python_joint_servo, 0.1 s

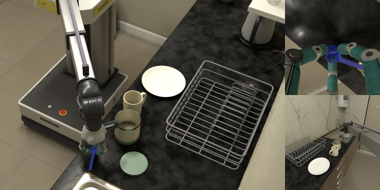R joints -43 226 229 0 -90 21, 710 606 35, 1 0 -100, 93 37 0, 20, tips 0 -18 146, 16 9 146, -16 9 146. Torso joints 651. Camera 1471 1120 1344, -62 -27 -73, -46 88 6
arm.servo_j([-0.744, 0.226, 0.229, -0.007, -1.569, 0.367])
arm.gripper.move(0.020)
arm.move_thumb(0.000, -0.018, 0.146)
arm.move_index(0.016, 0.009, 0.146)
arm.move_middle(-0.016, 0.009, 0.146)
torso.move(0.651)

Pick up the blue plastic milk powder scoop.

arm.servo_j([-0.751, 0.229, 0.231, -0.002, -1.565, 0.731])
arm.gripper.move(0.005)
arm.move_thumb(0.000, -0.014, 0.144)
arm.move_index(0.010, 0.006, 0.143)
arm.move_middle(-0.009, 0.006, 0.144)
